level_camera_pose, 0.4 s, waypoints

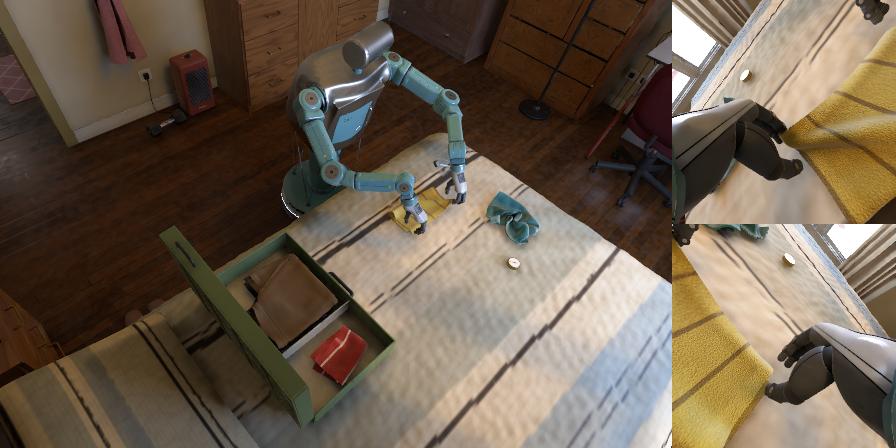R 417 1360 1065, -10 99 9, 75 13 -65, 40, tips 15 19 124, 21 75 126, 4 74 126. L 610 1361 1234, -7 99 12, -49 -14 86, 39, tips 15 -20 124, 21 -73 125, 4 -74 125. Base. Camera 1409, 6 79 61, 100 -7 0
R604840516490599509575513435040t500500500i500500500m500500500 L652840559493599512451486586039t500500500i500500500m500500500 B500500500

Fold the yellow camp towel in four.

R603835517491599507580511441040t500499500 L653834561493599512452486586039t500501500i499500500m500499500
